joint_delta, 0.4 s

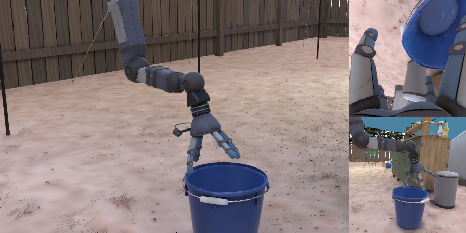R joints 11 9 86 1 -74 -75, 430 -91 352, 34 -8 -94, 45 89 9, 150, tips 0 -87 147, 115 0 129, 0 86 147, -115 0 129. Torso joints 6. Base. Camera 1110 -1298 844, -55 80 -24, 83 56 -2

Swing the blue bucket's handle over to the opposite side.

done
